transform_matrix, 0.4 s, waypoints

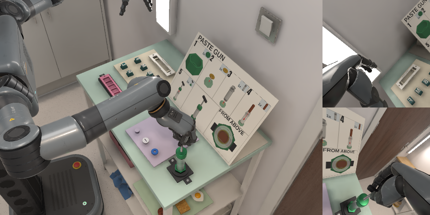R 537 -393 200, 4 -3 -100, 76 -65 5, 7, tips 17 37 123, 25 61 125, 6 60 124, -14 43 56. L 569 219 269, 0 0 -100, -100 0 0, 96, tips 17 13 122, 29 -106 123, 6 -107 125, -18 -107 121. Base. Camera 287 -934 1038, 21 61 -76, 95 -32 0
right matrix: 0.649 0.759 0.045 0.537 0.761 -0.649 -0.026 -0.393 0.009 0.051 -0.999 0.200; gripper: 0.007; thumb: 0.017 0.037 0.123; index: 0.025 0.061 0.125; middle: 0.006 0.060 0.124; ring: -0.014 0.043 0.056
left matrix: 0.001 -1.000 0.000 0.569 -1.000 -0.001 0.000 0.219 0.000 0.000 -1.000 0.269; gripper: 0.096; thumb: 0.017 0.013 0.122; index: 0.029 -0.106 0.123; middle: 0.006 -0.107 0.125; ring: -0.018 -0.107 0.121
base: 0.000 0.000 0.000

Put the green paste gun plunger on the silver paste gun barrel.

right matrix: 0.998 -0.057 0.001 0.541 -0.056 -0.997 -0.058 -0.396 0.004 0.058 -0.998 0.199; gripper: 0.000; thumb: 0.021 0.067 0.109; index: 0.024 0.045 0.118; middle: 0.006 0.044 0.117; ring: -0.013 0.043 0.056
left matrix: 0.001 -1.000 -0.002 0.571 -1.000 -0.001 -0.001 0.219 0.001 0.002 -1.000 0.268
